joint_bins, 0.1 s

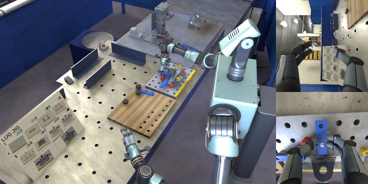R joints 27 46 55 40 -90 80, 482 -614 44, 1 0 -100, -24 -97 0, 20, tips 0 -19 145, 12 18 146, -12 18 146. L joints -15 42 116 125 -32 -85, 500 199 256, 65 -76 2, 5 2 -100, 55, tips 0 37 145, 12 -35 146, -12 -35 146. Torso joints 927. Base. Camera 168 953 1283, 24 -70 -67, -96 -29 -3

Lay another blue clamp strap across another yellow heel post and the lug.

128 128 128 128 128 128 11 128 119 133 128 136 132 128 136 132 128 128 128 128 128 128 112 128 128 128 128 128 128 128 128 128 128 128 128 128
